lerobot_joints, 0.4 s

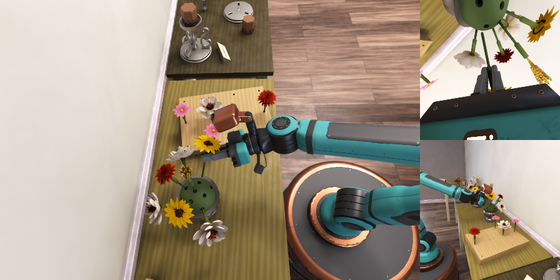R joints 8 -21 133 101 29 -80, 611 32 235, 90 36 -24, -21 85 49, 10. Base. Camera 484 285 888, 18 -42 -89, -97 -22 -9
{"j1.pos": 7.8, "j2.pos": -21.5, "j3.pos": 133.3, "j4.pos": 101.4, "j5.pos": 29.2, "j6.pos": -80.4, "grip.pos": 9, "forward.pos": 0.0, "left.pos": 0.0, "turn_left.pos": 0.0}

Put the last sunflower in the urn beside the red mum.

{"j1.pos": 6.3, "j2.pos": -21.2, "j3.pos": 133.2, "j4.pos": 104.9, "j5.pos": 28.1, "j6.pos": -81.8, "grip.pos": 0, "forward.pos": 0.1, "left.pos": -0.2, "turn_left.pos": 0.0}
